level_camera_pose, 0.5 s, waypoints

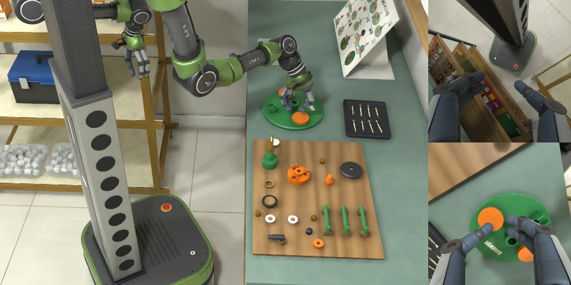R 269 1198 1424, 0 100 1, -91 -1 41, 21, tips 0 -19 143, 12 18 145, -12 19 145. L -280 1156 1566, 9 91 -39, -63 36 69, 50, tips 0 34 145, 12 -33 146, -12 -33 146. Base. Camera 2118, -1 69 72, 100 1 0
R567799606500600501409499541021t500500500i500500500m500500500 L430789641509591461437536569050t500500500i500500500m500500500 B500500500

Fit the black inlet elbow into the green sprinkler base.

R571798553500600500434500575028t500496502i500503501m500503501 L430789641509592461437536569050i500499500m500499500
